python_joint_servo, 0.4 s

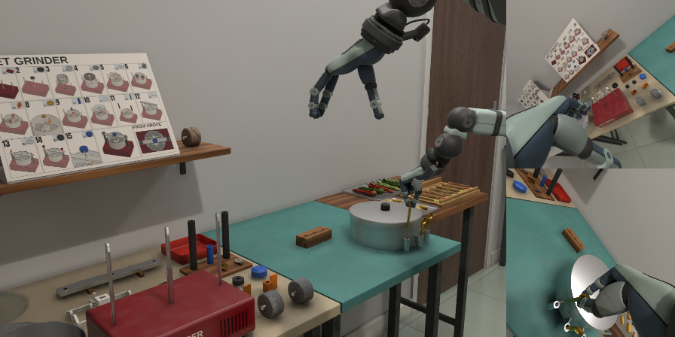R joints 125 90 62 129 75 26 -38, 407 -402 152, -1 0 -100, 95 -32 -1, 0, tips 13 30 105, 14 45 106, 5 38 54, -9 36 48. L joints 169 40 64 107 84 -31 -29, 402 210 480, 0 0 -100, -100 0 0, 81, tips 13 10 103, 18 -89 104, 3 -89 105, -11 -90 102. Torso joints 738. Base. Camera 160 973 573, 47 -85 -23, -88 -48 -2
right.servo_j([2.183, 1.579, 1.085, 2.244, 1.301, 0.456, -0.660])
right.gripper.move(0.000)
right.move_thumb(0.013, 0.030, 0.105)
right.move_index(0.014, 0.045, 0.106)
right.move_middle(0.005, 0.038, 0.054)
right.move_ring(-0.009, 0.036, 0.048)
left.servo_j([2.955, 0.696, 1.125, 1.868, 1.474, -0.540, -0.500])
left.gripper.move(0.081)
left.move_thumb(0.013, 0.010, 0.103)
left.move_index(0.018, -0.089, 0.104)
left.move_middle(0.003, -0.089, 0.105)
left.move_ring(-0.011, -0.090, 0.102)
torso.move(0.738)
base.move(0.000, 0.000, 0.000)

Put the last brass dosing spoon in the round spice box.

right.servo_j([2.153, 1.585, 1.054, 2.242, 1.247, 0.491, -0.680])
right.move_thumb(0.014, 0.038, 0.102)
right.move_index(0.015, 0.037, 0.103)
